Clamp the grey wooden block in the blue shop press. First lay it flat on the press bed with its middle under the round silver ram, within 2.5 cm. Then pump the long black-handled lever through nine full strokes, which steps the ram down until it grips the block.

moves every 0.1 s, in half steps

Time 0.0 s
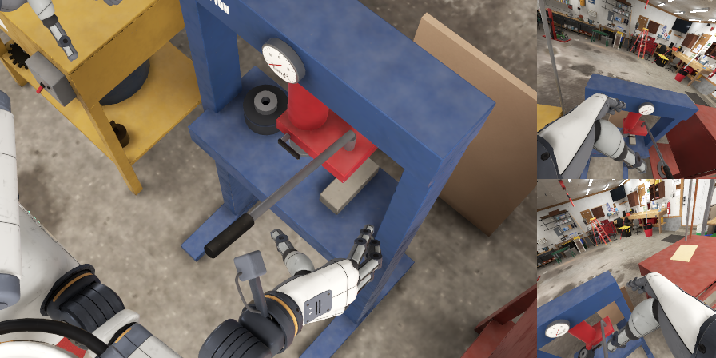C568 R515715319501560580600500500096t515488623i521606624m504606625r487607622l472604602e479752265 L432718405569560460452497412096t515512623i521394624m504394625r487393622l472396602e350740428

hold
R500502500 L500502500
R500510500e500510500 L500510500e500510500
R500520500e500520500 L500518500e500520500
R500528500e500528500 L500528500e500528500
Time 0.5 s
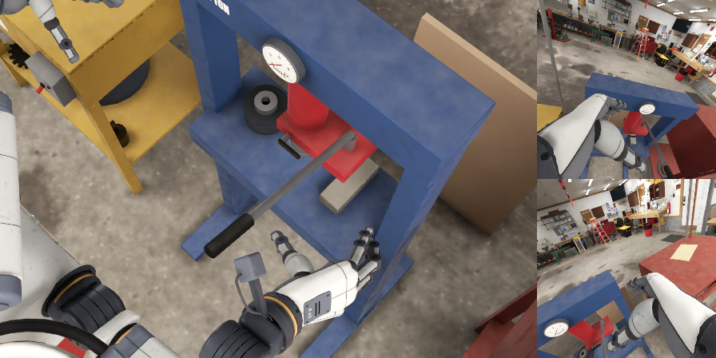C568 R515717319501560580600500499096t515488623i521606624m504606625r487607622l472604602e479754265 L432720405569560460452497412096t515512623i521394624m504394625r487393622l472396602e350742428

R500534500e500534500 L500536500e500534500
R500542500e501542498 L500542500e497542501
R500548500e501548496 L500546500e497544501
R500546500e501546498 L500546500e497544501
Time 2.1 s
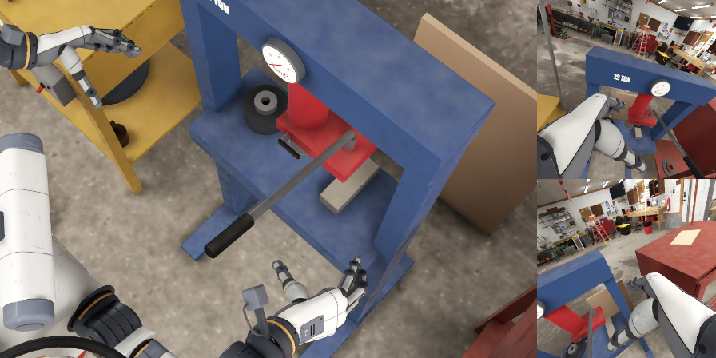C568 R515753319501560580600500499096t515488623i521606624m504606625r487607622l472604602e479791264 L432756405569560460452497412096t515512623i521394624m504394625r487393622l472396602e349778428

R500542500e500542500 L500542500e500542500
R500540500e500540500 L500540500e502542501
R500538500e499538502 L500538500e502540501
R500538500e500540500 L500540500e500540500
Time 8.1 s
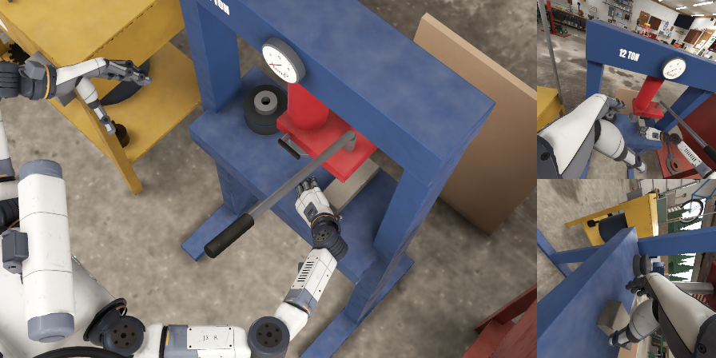C568 R528898395542579545427500569088t515495624i521598626m504598625r488599622l472599605e494841304 L432781405569560460452497412096t515512623i521394624m504394625r487393622l472396602e350803428

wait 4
R502498501
hold
hold
hold
R503506503t500505500i500495500m500495500r500495500l501494503
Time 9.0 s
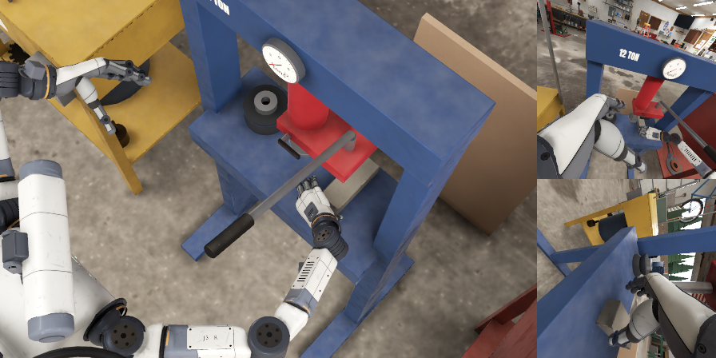C568 R528897395542579545427500569088t515495624i521598626m504598625r488599622l472599605e494841304 L432781405569560460452497412096t515512623i521394624m504394625r487393622l472396602e350803428

R510512508
R518522517t500505500i500496500m500495500r500495500l500498501
R522530522t500501500i500501500m500499500r500497500l500498501
R526534524t500512501i500495501m500497500
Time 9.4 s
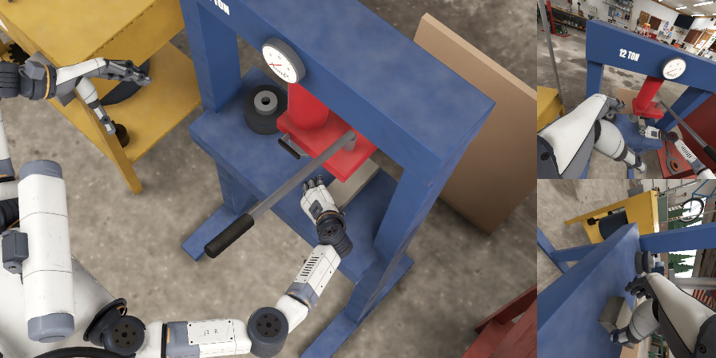C568 R531902398542579545427500569078t515501624i521594626m504593625r488593622l472595607e493844311 L432781405569560460452497412096t515512623i521394624m504394625r487393622l472396602e350803428

R524532523t500502500i500497500m500498500
R517526519t500511500i500495500m500497500r500499500
R511518510t500496499i500501499m500499500
R507508505
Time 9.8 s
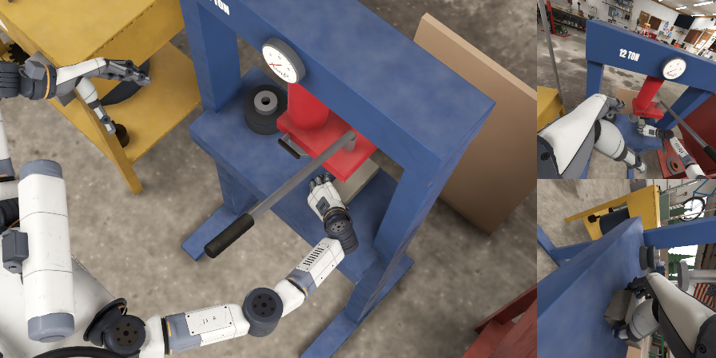C568 R535907402542579545427500569066t515509625i521589626m504590625r488592622l472592608e491849321 L432781405569560460452497412096t515512623i521394624m504394625r487393622l472396602e350803428

hold
hold
hold
Rt500507500i500493500m500494500r500494500l500495501
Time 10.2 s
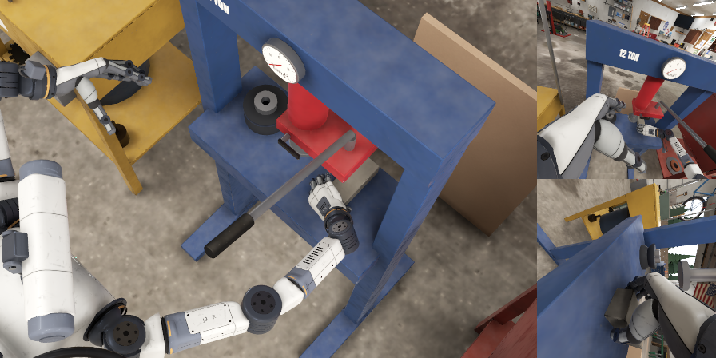C568 R536908402542579545427500569073t515503624i521591625m504590625r488591622l472592608e490850322 L432781405569560460452497412096t515512623i521394624m504394625r487393622l472396602e350803428

Rt500514500i500487500m500488500r500488500l500488501
Ri500487500m500488500r500488500l500487501
Rt500501500i500499500m499500500r500494500l500495500
R500498500t501516498i500494499m500499499r500499500
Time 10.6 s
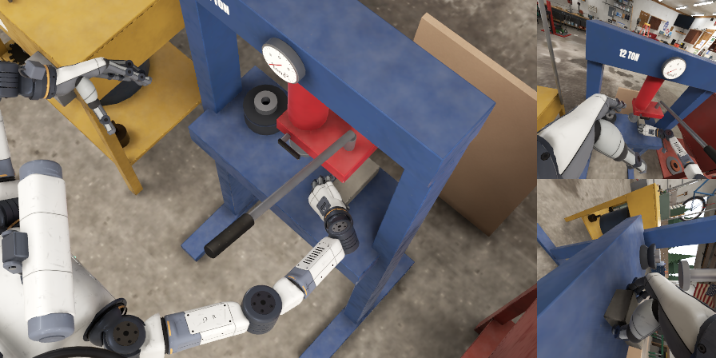C568 R536908402542579545427500569058t515510624i521582625m504583626r488581622l473580609e490850322 L432781405569560460452497412096t515512623i521394624m504394625r487393622l472396602e350803428

R500496500t502534493i500486498m500495498r500497499l500502500
R500488500503502497500t503545488i499478497m501489498r500495499
R498482499506500494500t503542488
R499478497506500494500t503543486i499473495m500485497l500496500
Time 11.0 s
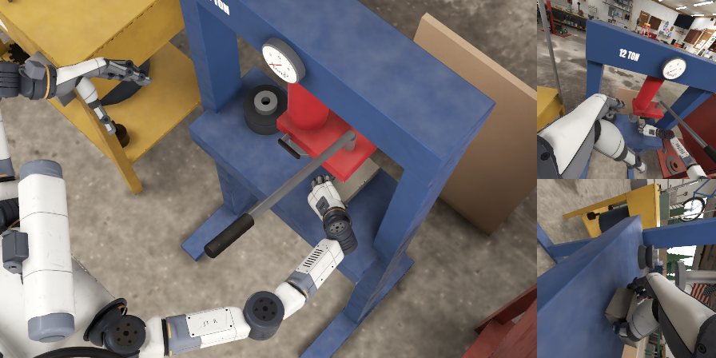C568 R536905402544577546428500569054t517515624i521583625m504583625r487583622l472581609e491849319 L432781405569560460452497412096t515512623i521394624m504394625r487393622l472396602e350803428

R500478500506500494500m500484497
R500484500506500496500t501542486r501493499
Ri500472495
hold
hold
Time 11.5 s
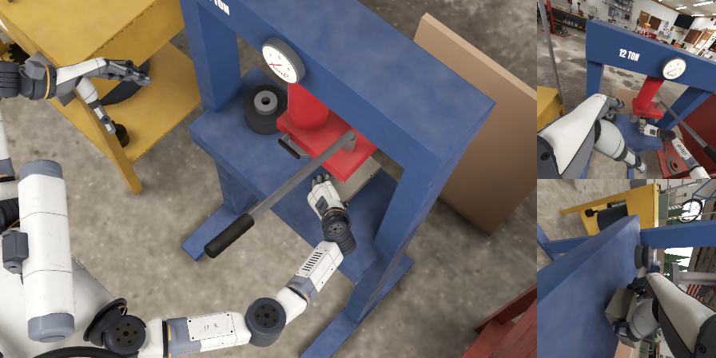C568 R536903402546574548428500569054t518514625i521583625m504583626r487582621l472577609e492848315 L432781405569560460452497412096t515512623i521394624m504394625r487393622l472396602e350803428

Rt499541487i500473495m501485497
hold
R499500502t499540488i499474496m501486497r501494500
Rt499539488i499475496
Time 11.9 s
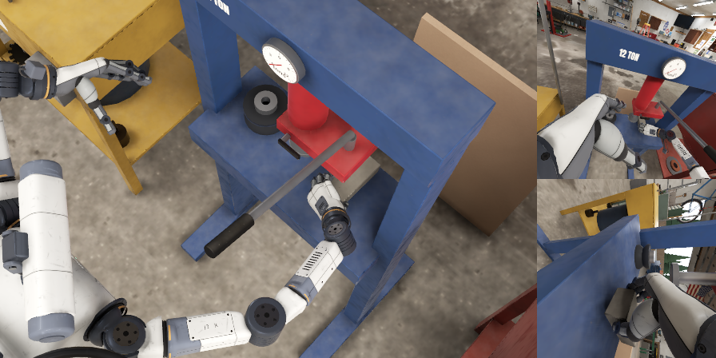C568 R536903402546574548428500569054t517514625i521583625m504583626r488582622l472577609e492848316 L432781405569560460452497412096t515512623i521394624m504394625r487393622l472396602e350803428

R498500499t499538489i499476496r501495500
Rm500486497
hold
hold
R489498501
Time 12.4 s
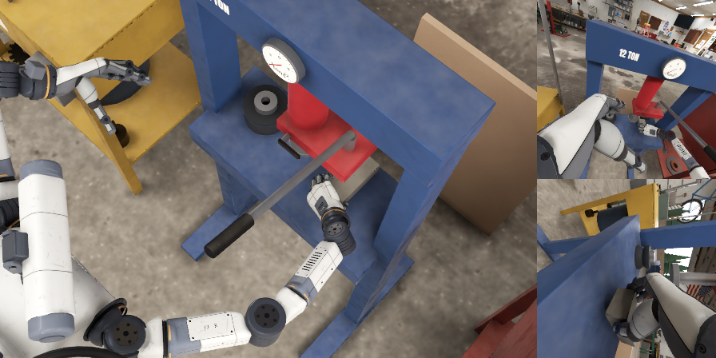C568 R536903402546574548428500569054t516514625i521583625m504583626r488582622l472577609e492848315 L432781405569560460452497412096t515512623i521394624m504394625r487393622l472396602e350803428

R473496499
R449494499501500498500
R428494505503500497500
R418496518
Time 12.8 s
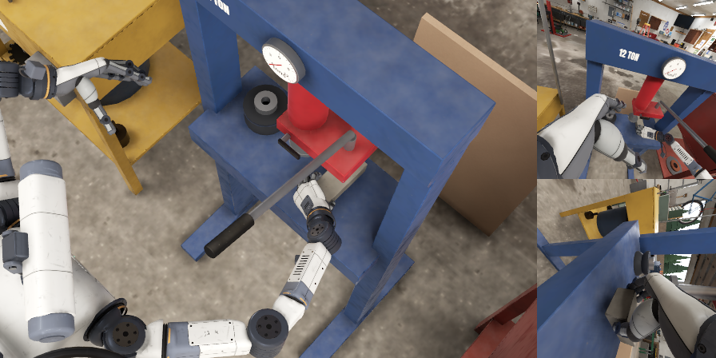C568 R525902403547574549428500569054t516514625i521583625m504583626r488582622l472577609e494846308 L432781405569560460452497412096t515512623i521394624m504394625r487393622l472396602e350803428

R419496533503498499500
R429502552503498499500
R441508560
R462520548503500499500
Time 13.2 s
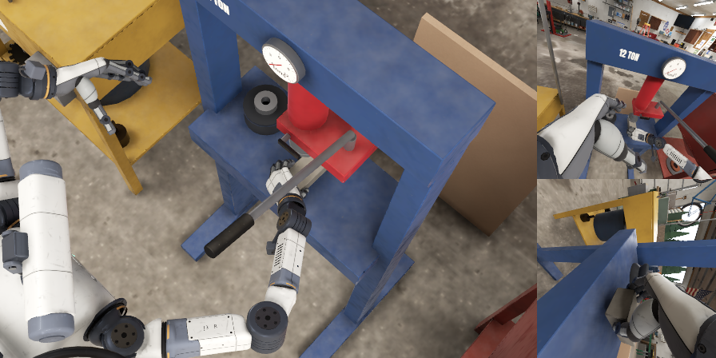C568 R511902412547573550427500569054t516514625i521583625m504583626r488582622l472577609e493843314 L432781405569560460452497412096t515512623i521394624m504394625r487393622l472396602e350803428

R482530528
R492526510
R497512503
R500504500
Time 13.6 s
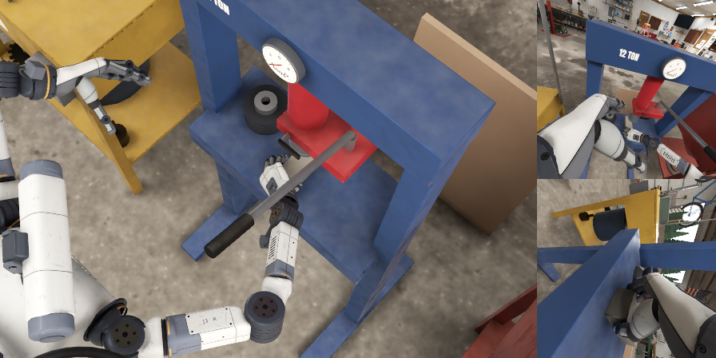C568 R507908417548572550428500569054t515514625i521583625m504583626r488583622l472577609e492846318 L432781405569560460452497412096t515512623i521394624m504394625r487393622l472396602e350803428

hold
hold
R501504498t499520497i500488499m500493499r500497500 L506500496503504499500t500496501i500505501m500505500r500505500l500503502
Rt501500500i500500501m500499500r500499500 L514500490505508498500
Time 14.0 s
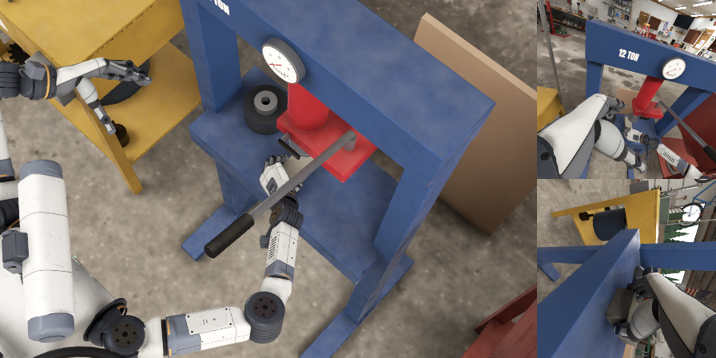C568 R508908417548572551427500569055t515514625i521583625m504583626r488583622l472577609e492847318 L432781405569560460451498413096t515511623i521396625m504395625r487394622l472396603e350803428

Rt500498500i500502500m500502500r500502500l500502500 L525498483510516497500i500507501m500505500r500505500l500503502
R500502500t500497500i500504500m500504500r500505500l500505500 L536498476512524496500t500494500i500505500m500505500r500505500l500504502
Rt500488499i500510499m500510499r500511500l500511500 L540496469515530494500t500497501i500501500m500501500r500505500l500504502
R500498500t501479498i500517500m500518499r500518500l500517497e501488503 L540492465517532493500t500487502i500505501m500503500
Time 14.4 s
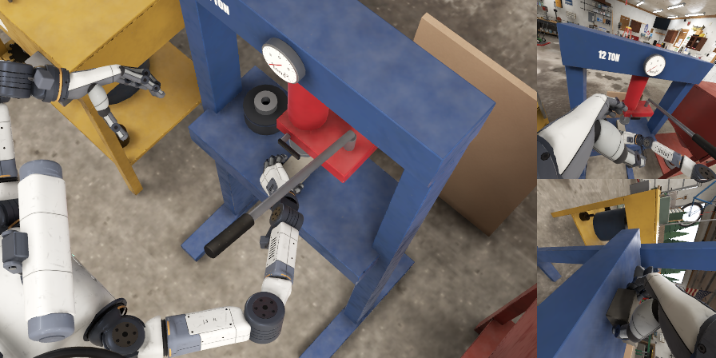C568 R508908417548572551427500569065t515508625i521588626m504588626r487588622l472584610e492847318 L439780399564562454437507422088t515505625i521403625m504401625r488402622l472401605e356803429

R493492495t500485500i500512500m500512500r500511500e504480499 L538488464516532491500t500499500i500501500m500501500
R487484489t500494500i500503500m500504500l500509496 L538488463517532489500t500487501i500507501m500504500
R475474474 L537488462517530489500t501476500i500513501m500507500
R463460462t500502500 L532488462515530488500t501469498i500516500m500509500
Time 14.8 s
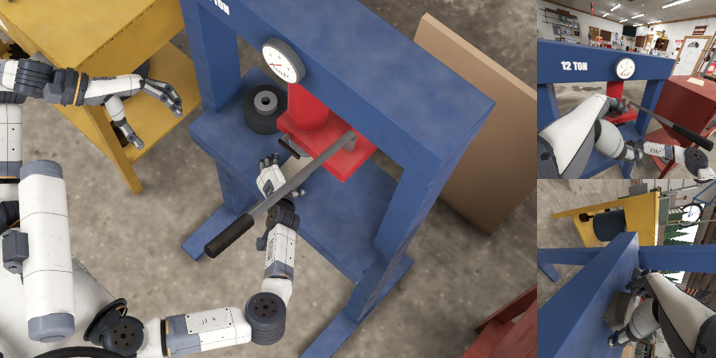C568 R505905414548572551427500569090t515494624i521598626m504599626r487599622l473596606e493840315 L447778391557564448422521441067t515490626i521411627m504405625r488403622l472403606e364804429

R450454449t500501500 L531486460515532486500t500512498i500493499m500498500
R447460439499498502500 L530488462515530486500m500495500
R455492423500498506500 L532490462513530486500t499525499
R462528413503498510500 L533492459513532486500
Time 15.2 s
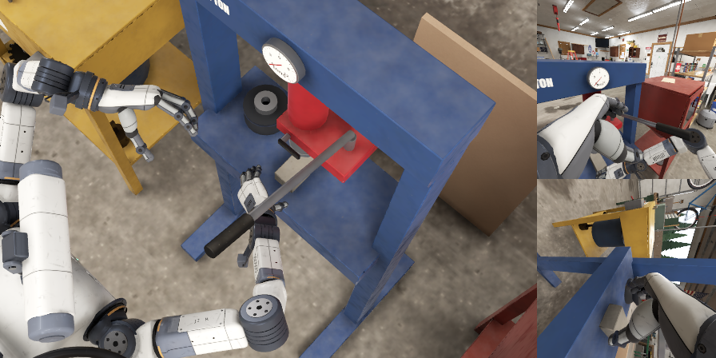C568 R494897401546572552427498568089t515495624i521598626m504598626r487599622l473596607e493821309 L453775382550565443414536464081t515500625i521405626m504404625r488403622l472403606e373805428

R473558419503498510500e510556423 L536496457515530486500e541504493
R482574430502500507500e505588424 L535500459515530486500
R492584438502504505500e495596430 L533504459514530484500e525508494
R497588446503506503500e488590443 L535510455514530484500e551516488
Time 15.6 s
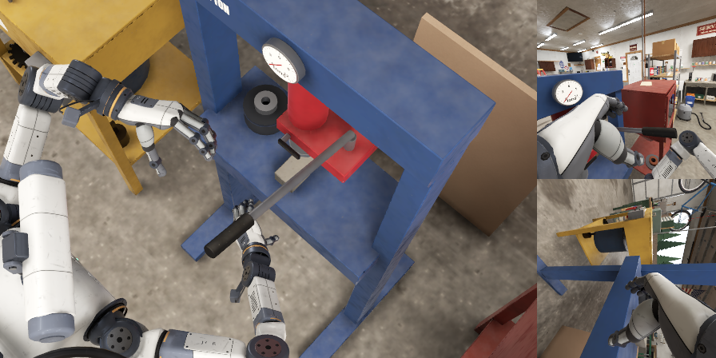C568 R489913385542573554428492568089t515495624i521598626m504598626r487599622l473596607e494836292 L461775372544567440413548490084t515503624i521404626m504404625r488403622l472403606e382806426

R504586453501506503500e484576461 L535516453515530486500e563524484
R505578461501506503500 L539526450515530488500e560522480
R501558473501506503500 L537534447515530486500e553524480
R499536485 L537540443517532487500
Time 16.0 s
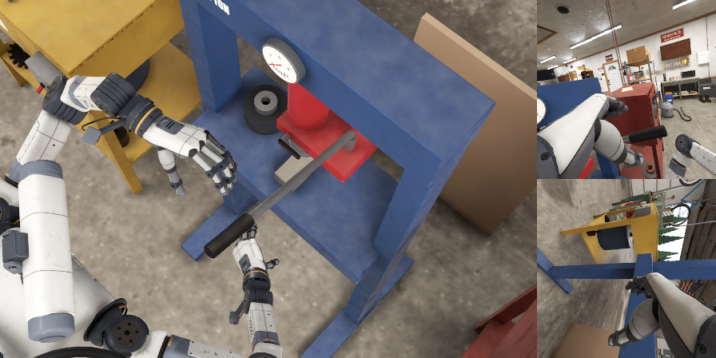C568 R489929377543573553431489572089t515495624i521598626m504598626r487599622l473596607e491848288 L469781361536570438419556516084t515503624i521404626m504404625r488403622l472403606e395811421

R503518492 L534550440517530489500
L530558436516528491500
R500500500 L529564440511520493500
L525562445505512498500
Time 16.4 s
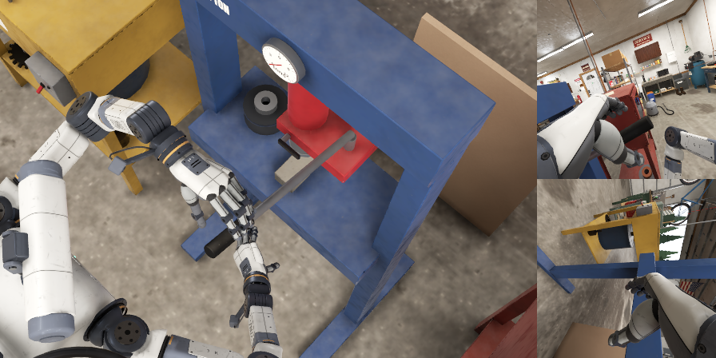C568 R489931376544573552431490572089t515495624i521598626m504598626r487599622l473596607e491849288 L476793347529575440429559538084t515503624i521404626m504404625r488403622l472403606e406818415

L520556454503506499500
L517548464
L511534474
L505520485
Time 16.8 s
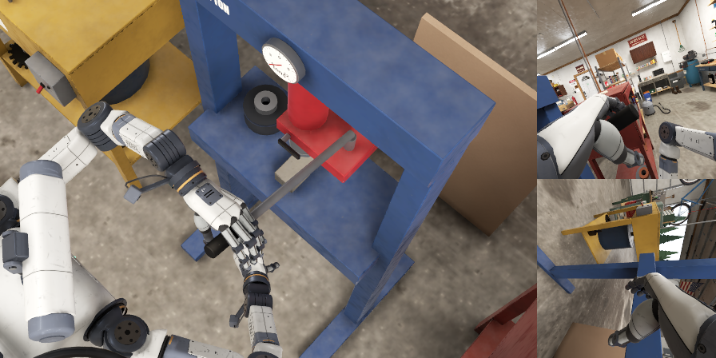C568 R489931376544573552431490572089t515495624i521598626m504598626r487599622l473596607e491849288 L479804339528575440430559541084t515503624i521404626m504404625r488403622l472403606e410823413

L502508494
hold
hold
L510512495t500494500i500505500m500506500r500506500l501503501e503500497
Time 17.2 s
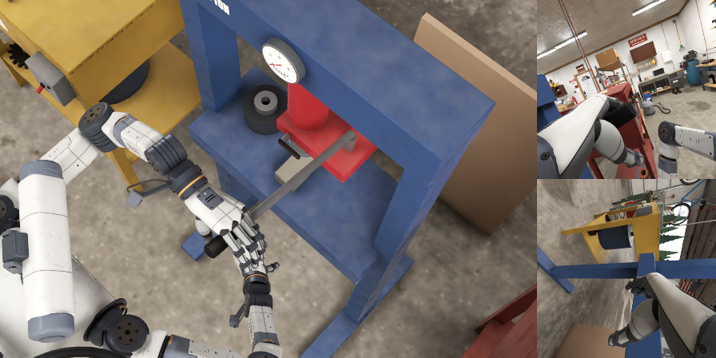C568 R489931376544573552431490572089t515495624i521598626m504598626r487599622l473596607e491848288 L479805338528575440430559541084t515503624i521404626m504404625r488403622l472403606e410823413

L518528489t500488500i500511500m500512500r500512500l501508503e500500500
L510554489506500494500t500489500i500510500m500512500r500512500e492506510
L497576490515500486500t500489500i500510500m500512500r500512500l500515502e485520520
L494598494521500482500t500490500i500511500m500512500r500512500l500514501e481532523
